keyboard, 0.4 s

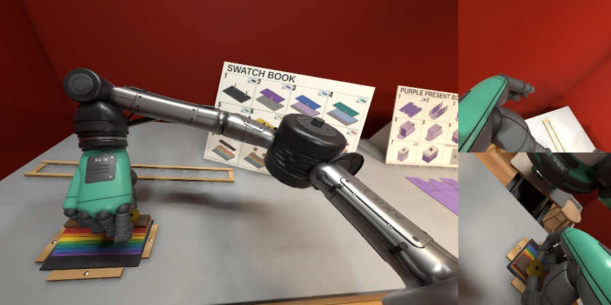R -143 283 155, 0 100 0, 33 0 -94, 10, tips 18 29 106, 18 64 107, 6 44 72, -10 40 64, -21 39 58. L -335 -79 -134, 20 36 91, 98 -10 -18, 96, tips 15 12 123, 21 -106 124, 4 -106 125, -13 -107 122, -28 -104 102. Base. Head -20 14. Camera 307, 7 57 82, 99 -13 0

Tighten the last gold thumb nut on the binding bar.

R> a1 f2 w3 e39 x3 index -1 -1 1 middle 0 0 -4 ring 0 0 -3 little 0 1 -3
